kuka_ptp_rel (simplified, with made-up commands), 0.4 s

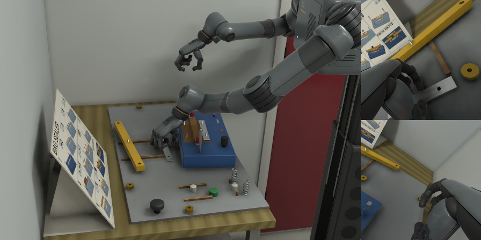R joints -12 58 -9 129 31 -64 38, 480 -331 208, 0 0 -100, 100 -1 0, 16, tips 17 24 108, 26 69 109, 6 44 75, -13 40 66. L joints 47 11 -82 63 19 -69 102, 573 -28 13, -9 -2 -100, -93 -35 9, 8, tips 18 -28 108, 25 -61 109, 6 -44 75, -13 -40 66. Torso joints 851. Base. Camera 591 1430 840, -4 -90 -44, -100 3 3

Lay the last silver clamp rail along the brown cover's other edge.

R: GRIP(16.4)
L: PTP_REL {A1 -0.01, A2 0.03, A3 0.00, A4 0.07, A5 -0.02, A6 -0.03, A7 0.02}
L: GRIP(0.0)
L: SET_thumb({thumb_x 0.1, thumb_y -7.0, thumb_z -2.4})
L: SET_index({index_x -1.2, index_y 6.6, index_z -3.0})
L: SET_middle({middle_x 0.0, middle_y -0.5, middle_z -3.9})
L: SET_ring({ring_x 0.0, ring_y -0.1, ring_z -4.1})
